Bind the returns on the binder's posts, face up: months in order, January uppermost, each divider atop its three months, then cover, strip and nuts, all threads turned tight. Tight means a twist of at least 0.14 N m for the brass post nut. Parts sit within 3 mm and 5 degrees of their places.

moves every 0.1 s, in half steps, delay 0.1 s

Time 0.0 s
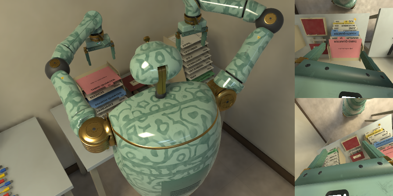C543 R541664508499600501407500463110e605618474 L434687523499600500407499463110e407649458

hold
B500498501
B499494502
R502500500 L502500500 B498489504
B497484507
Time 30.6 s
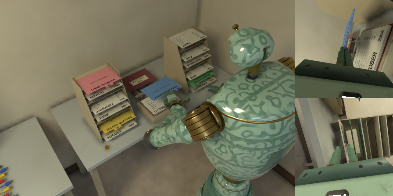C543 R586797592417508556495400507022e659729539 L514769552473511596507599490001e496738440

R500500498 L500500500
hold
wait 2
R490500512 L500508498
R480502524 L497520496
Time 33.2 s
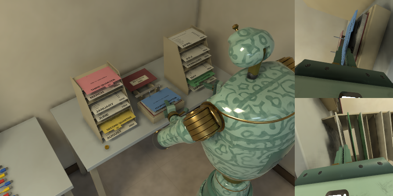C543 R579796602417502556499400502003e646735537 L513790552474511596507599490013e506743443

R509498486 L509500486
R521498469 L519500470
R538496446 L522498447
R553494426 L514498428502500502509e475508448
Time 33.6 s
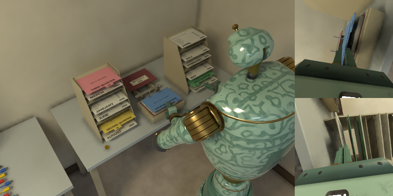C543 R581796598417502556499400502003e650734538 L516790548474511596507599490013e505744441

R561494415 L478502421e460498441
R562496408 L442506422502500502500e449488439
R550492403 L418508426502498502500e445482439
R532486402 L414508427504498501500e450478443
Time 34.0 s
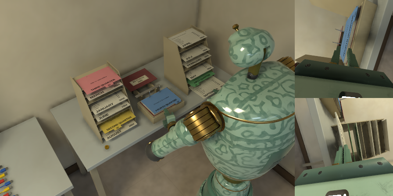C543 R594795580418502556498400502003e666730536 L509791531474510596506599491022e497744428

R491480410 L413508429e453474448
R448474421 L409508432502500502500
R419470430e482512502 L408510437502500502500
R412468436e472516503 L406512439502500502500
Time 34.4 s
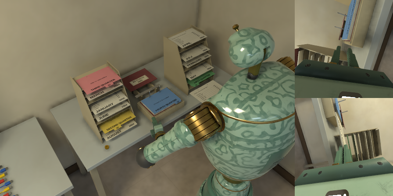C543 R589791562417502556499400502003e673728533 L491793516473509596506600492022e487739417

R411466442e467518500 L405510441502500502500
R412464444e465522499 L403512444
R408460449e459522500 L406514447
R410458455e455522501 L407514451
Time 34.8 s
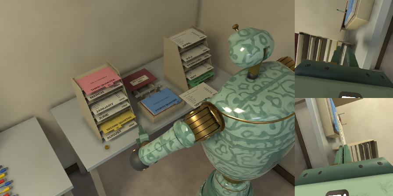C543 R571785550417502556499400502003e666732533 L471796504473508596505600493022e482733410

R408456459500500500500e449522500 L417510459
R407456461e443522499 L432510466
R405456472498500500500 L453506479
R401458483498498498500 L471504487
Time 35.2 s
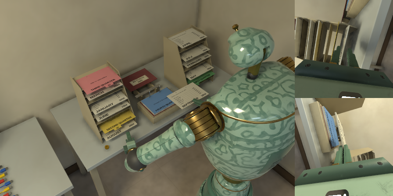C543 R551776541418503557498400502003e656737533 L455798496473508596505600493022e479731409

R400468501497498496500 L487502494
R400474520495500497500
R403482535493500497500
R409488544493500495500
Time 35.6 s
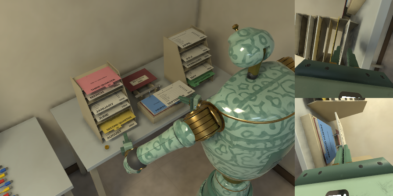C543 R530770543418506556496400505003e640739533 L453799495473508596505600493022e480731410

R421492546495500495500
R438494539495500497500
R458496527497500496500
R476498515
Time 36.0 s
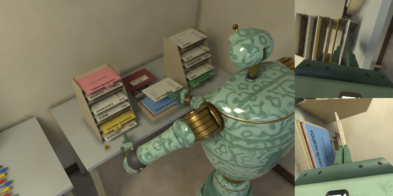C543 R514768551418511556494401509003e626736535 L453799495473508596505600493022e480731410

R489500508
hold
hold
hold
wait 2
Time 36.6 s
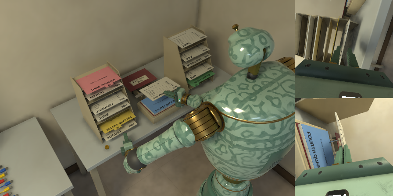C543 R512768552418512556493401510003e623735535 L453799495473508596505600493022e480731410

R502498502
hold
R502498500
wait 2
R504508497 L492498512
R503520495 L483498526
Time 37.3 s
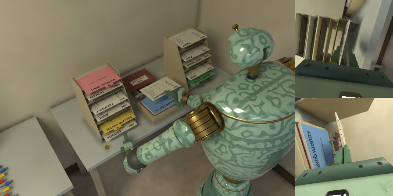C543 R512768553418512556493401510003e623735535 L453799495473508596505600493022e480731410

R503530493 L473498540
R503536495 L470500545
R502536498 L474500536
R502530498 L484500523500500502500
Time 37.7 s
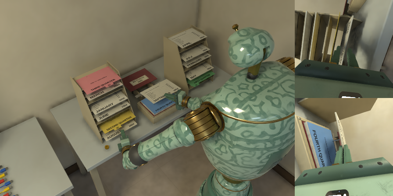C543 R513774552418511556493401510003e622737533 L447798502473508596505600494022e481732417

R502524498 L492500510
R502514500 L496498503
hold
hold
